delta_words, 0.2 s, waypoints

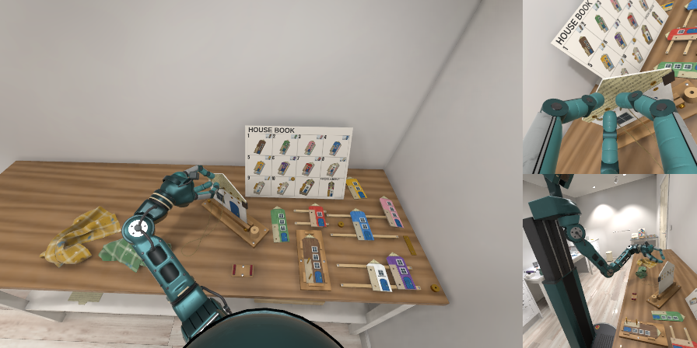R -158 516 457, 57 47 67, 6 80 -60, 18, tips 0 -17 152, 15 9 152, -15 8 153. Base. Camera 755, 0 72 69, 100 0 0

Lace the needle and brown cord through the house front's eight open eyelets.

R left 3 down 32 near 4 tipaway 4 ccw 2 tipright 7t500500500i499499500m500500499 B500500500
